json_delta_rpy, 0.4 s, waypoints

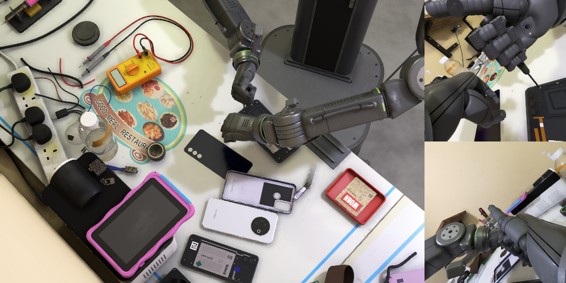R 436 -74 128, 53 85 6, 83 -53 17, 0, tips 59 78 67, 19 36 49, 5 34 44, -10 33 39, -23 30 41. L 487 -123 38, 0 -21 -98, 0 98 -21, 6, tips 13 -26 104, 13 -53 105, 6 -37 63, -8 -34 55, -18 -33 50. Base. Camera 1045 67 1380, -36 -16 -92, -34 94 -3

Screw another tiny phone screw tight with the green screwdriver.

{"right": {"position": {"x": 13.7, "y": -11.2, "z": -3.4}, "rotation": {"roll": 0.7, "pitch": 0.2, "yaw": -19.7}, "thumb": {"thumb_x": -4.7, "thumb_y": 3.0, "thumb_z": -0.1}, "index": {"index_x": -0.5, "index_y": 1.5, "index_z": -2.3}, "middle": {"middle_x": -0.2, "middle_y": 2.4, "middle_z": 0.6}, "ring": {"ring_x": -0.2, "ring_y": 1.6, "ring_z": -0.3}, "little": {"little_x": -0.2, "little_y": 1.0, "little_z": -1.2}}, "left": {"position": {"x": 0.3, "y": -0.2, "z": 0.0}, "grip": 0.07, "thumb": {"thumb_x": 0.0, "thumb_y": 0.1, "thumb_z": 0.0}, "index": {"index_x": -0.2, "index_y": 0.8, "index_z": -0.7}, "ring": {"ring_x": 0.0, "ring_y": 0.1, "ring_z": 0.0}, "little": {"little_x": 0.2, "little_y": 0.0, "little_z": 0.0}}, "base": {"forward": 0.0, "left": -0.2, "turn_left": 0.0}}
